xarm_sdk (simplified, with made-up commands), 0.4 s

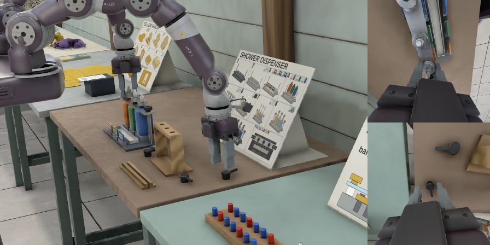R 479 -418 54, 3 0 -100, -28 96 -1, 42. L 412 161 140, 0 0 -100, -91 41 0, 30. Base. Camera -170 -1814 615, 35 89 -28, 92 -38 -7
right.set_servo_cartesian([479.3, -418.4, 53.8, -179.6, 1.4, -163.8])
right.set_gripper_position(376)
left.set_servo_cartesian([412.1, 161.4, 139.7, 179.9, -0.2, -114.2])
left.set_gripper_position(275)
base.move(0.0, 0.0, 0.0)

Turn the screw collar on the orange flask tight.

right.set_servo_cartesian([479.4, -418.1, 53.9, -179.6, 1.4, -163.8])
left.set_servo_cartesian([412.2, 162.6, 138.9, 179.8, -0.3, -165.3])
left.set_gripper_position(9)
base.move(-0.1, 0.0, 0.0)
